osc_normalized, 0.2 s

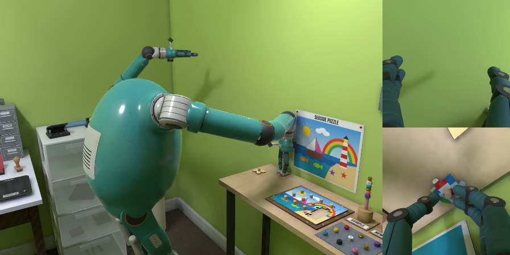R 600 -216 32, -1 0 -100, 59 81 0, 20, tips 0 -19 146, 12 18 147, -12 18 147. L 451 348 533, 96 -27 -7, -27 -96 2, 126, tips 0 75 145, 12 -74 147, -12 -74 147. Base. Camera -451 -1201 650, 48 83 -28, 86 -50 -3

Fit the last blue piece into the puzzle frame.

[0.000, -0.001, -0.032, 0.000, 0.000, 0.000, 0.72, 0.000, -0.013, 0.000, 0.000, 0.019, 0.000, 0.000, 0.019, 0.000, 0.000, 0.000, 0.000, 0.000, 0.000, 0.000, -1.00, 0.000, 0.000, 0.000, 0.000, 0.000, 0.000, 0.000, 0.000, 0.000, 0.000, 0.000, 0.000]
